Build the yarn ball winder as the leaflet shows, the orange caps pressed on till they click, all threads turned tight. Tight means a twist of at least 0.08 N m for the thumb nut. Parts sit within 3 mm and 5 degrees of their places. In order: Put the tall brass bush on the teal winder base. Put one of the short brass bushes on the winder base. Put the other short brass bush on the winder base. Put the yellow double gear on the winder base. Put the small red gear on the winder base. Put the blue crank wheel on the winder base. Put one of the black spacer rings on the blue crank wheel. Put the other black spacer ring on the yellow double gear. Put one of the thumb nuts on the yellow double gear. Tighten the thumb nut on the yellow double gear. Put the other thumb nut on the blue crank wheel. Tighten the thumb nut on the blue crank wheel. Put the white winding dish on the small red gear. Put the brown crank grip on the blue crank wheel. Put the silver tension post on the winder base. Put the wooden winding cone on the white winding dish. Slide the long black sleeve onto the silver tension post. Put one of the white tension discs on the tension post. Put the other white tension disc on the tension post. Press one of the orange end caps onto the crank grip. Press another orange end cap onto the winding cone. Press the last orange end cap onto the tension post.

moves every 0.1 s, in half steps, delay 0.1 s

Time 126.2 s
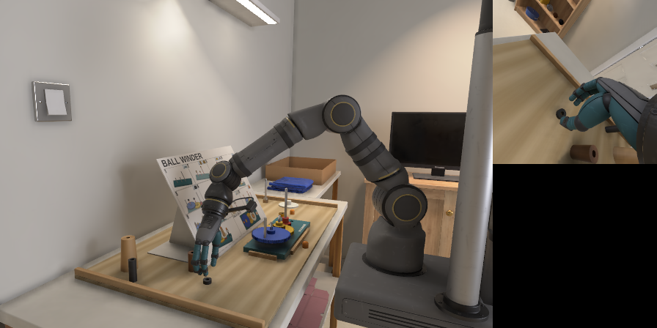C509 R480586421500600500459500409033t513517604i520562605m505562605e556500445

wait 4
R499510502
R497520501
R497530503
R497530501
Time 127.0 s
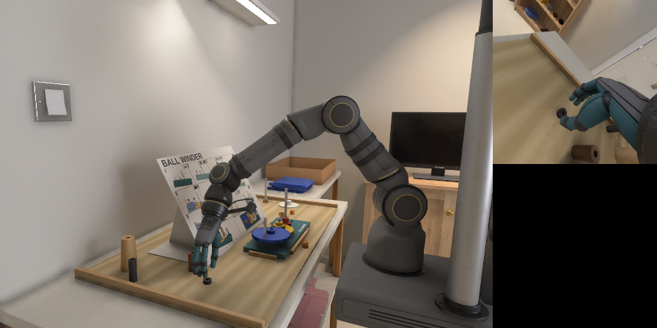C509 R479588421500600500459500409033t513517604i520562605m505562605e555501445

R499526502
R500522500
hold
hold
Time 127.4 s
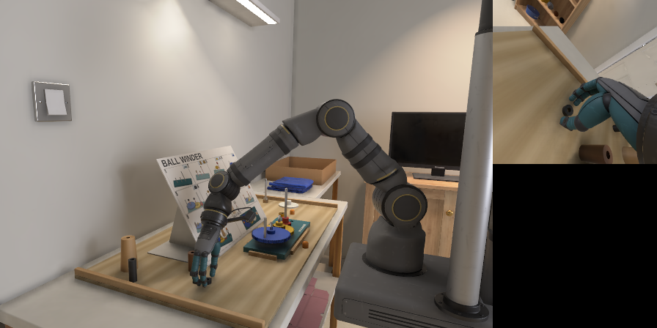C509 R479593421500600500459500409033t513517604i520562605m505562605e553503446

hold
Rt500505500i500496500m500495500
R501500503
Ri500496500m500495500
Rt500505500i500496500m500495500
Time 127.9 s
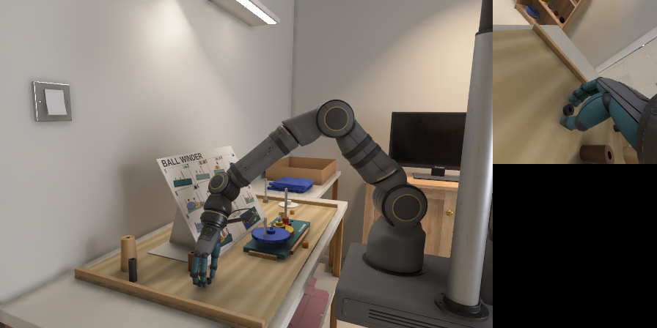C509 R479593421500600500459500409028t513518604i520559605m505559605e552503446

Rt500504500i500496500m500495500
Rt500505500i500496500m500495500
Rt500505500i500496500m500495500
Rt500505500i500496500m500495500
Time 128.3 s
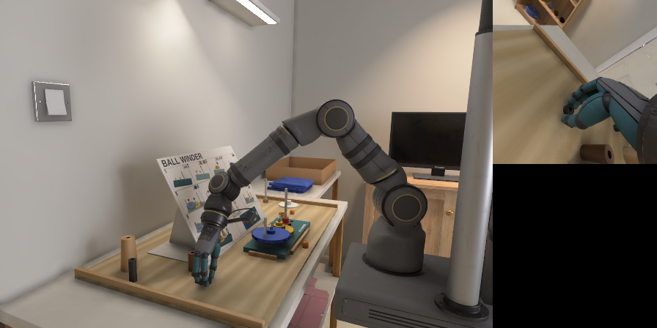C509 R479593421500600500459500409020t513521605i520555605m505553605e552503446

Rt500505500i500496500m500495500
Rt500506500i500495500m500494500
Rt500503499i500499500m500499499
Rt500507498i500499499m500498498
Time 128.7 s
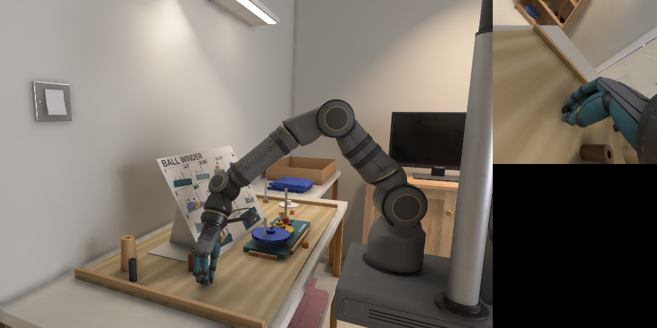C509 R479593421500600500459500409014t513523605i520551606m506548606e553503446

Rt501512496i499497498m499497497
Rt501514496i499495498m499495498
hold
hold
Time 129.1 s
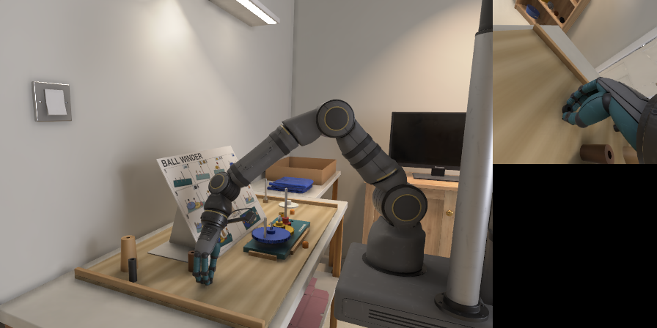C509 R479593421500600500459500409012t513525604i520551605m505549605e552503446

R500490500m500495498
R498476499500498500500
R497456495500488500500
R494438485500474500500
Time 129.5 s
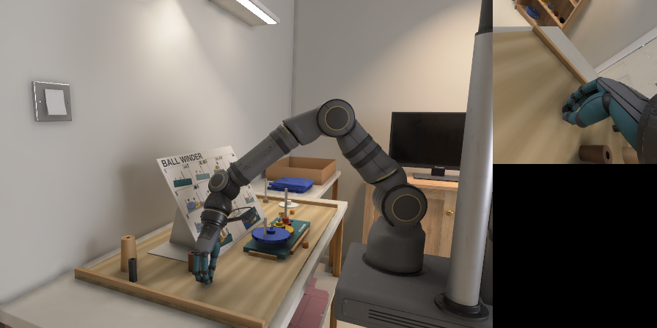C509 R479591421500600500459500409012t513526604i520551605m505548605e553502446

R492424474500454500500
R489416463500440500500
R487422462500436500500
R490432467500444500500
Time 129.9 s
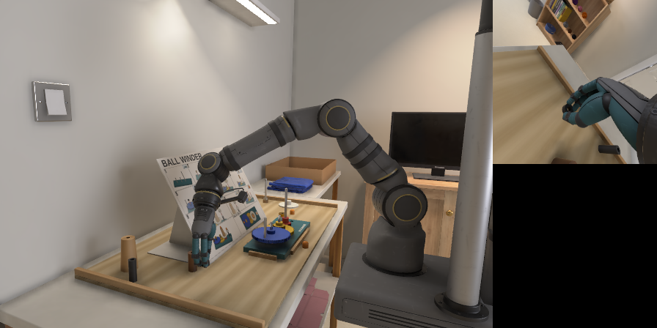C509 R478578416500600500483500401012t513526604i520551605m505548605e552503445

R493450477500458500500
R497468484500472500500
R498484493
hold
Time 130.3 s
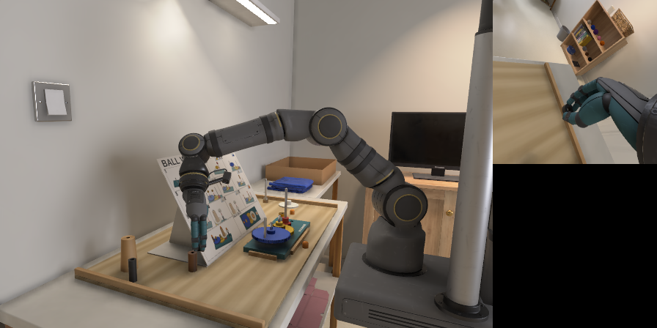C509 R476568411500600500513500401012t513526604i520551605m505548605e547508443

hold
hold
B500497500
B500489500
R501498503 B499477500
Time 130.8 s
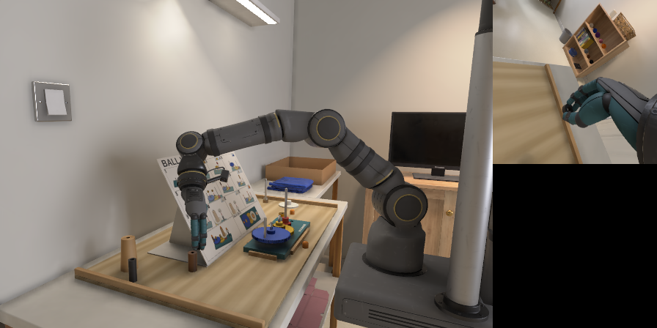C509 R476568411500600500515500401011t513526604i520551605m505548605e546509443

B499465500
B499454500
B499445500
B498439499
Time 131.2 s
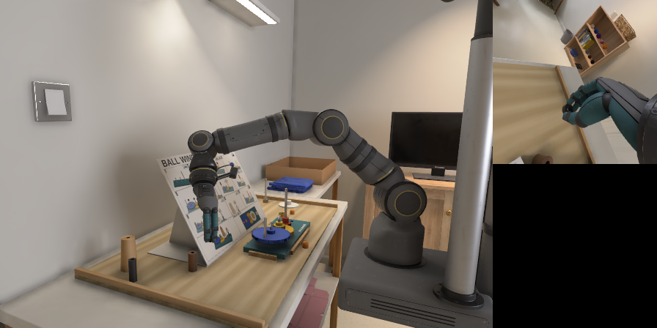C509 R482568423500600500515500401011t513526604i520551605m505548605e552509455

B498435499
B498433500
B499434500
B499438500
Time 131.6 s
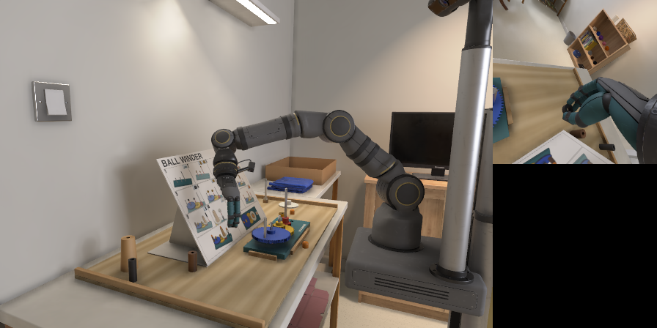C509 R494567448500600500515500401011t513526604i520551605m505548605e564509479

B499444500
B498451500
B499461499
B499472499
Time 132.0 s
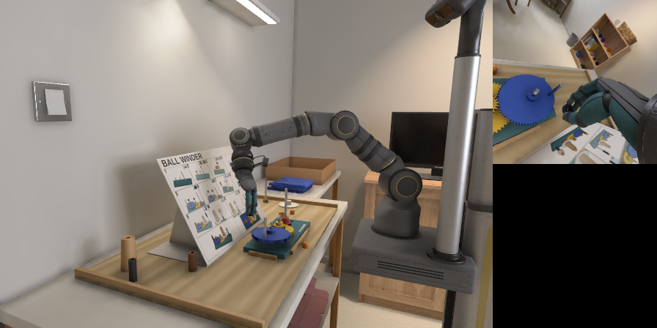C509 R505567469500600500514500401011t513526604i520551605m505548605e575509501

B500485500
hold
hold
hold
